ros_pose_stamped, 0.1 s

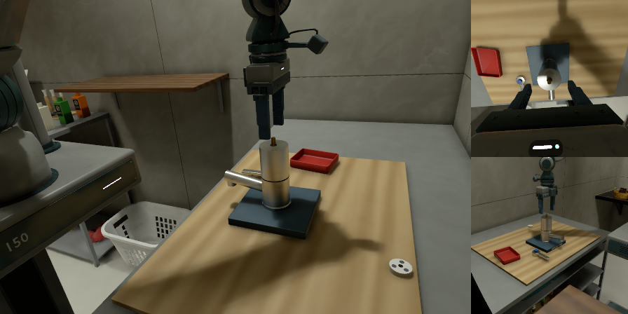R 486 275 206, 0 0 -100, 3 -100 0, 74. Base. Camera 681 -249 392, -43 81 -40, 90 43 -10
pose: {position: {x: 0.4857, y: 0.2747, z: 0.2064}, orientation: {x: 1.000, y: 0.013, z: -0.001, w: 0.002}}
gripper: {position: 0.0741}
base: {forward: 0.0000, left: 0.0000, turn_left: 0.000}

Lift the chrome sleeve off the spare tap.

pose: {position: {x: 0.4868, y: 0.2748, z: 0.2002}, orientation: {x: 1.000, y: 0.013, z: -0.001, w: 0.002}}
base: {forward: 0.0001, left: 0.0000, turn_left: 0.000}
